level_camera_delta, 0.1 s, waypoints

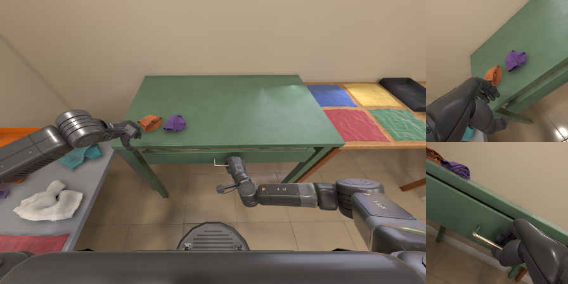R 69 658 355, -24 85 46, -1 -48 88, 0, tips 14 42 123, 20 50 123, 4 49 122, -13 49 122, -27 51 109. L -301 458 345, 0 100 1, 0 1 -100, 46, tips 15 -16 124, 21 -78 126, 4 -77 125, -12 -78 122, -28 -80 109. Base. Head 0 52. Camera 1417, 0 80 60, 100 0 0

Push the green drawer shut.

R500494512501500500501t505525487i500490495m500498499r500501500l500499500 L501500500500500500501t500500500i500500500m500500500r500500500l500500500 B500500500 E499500
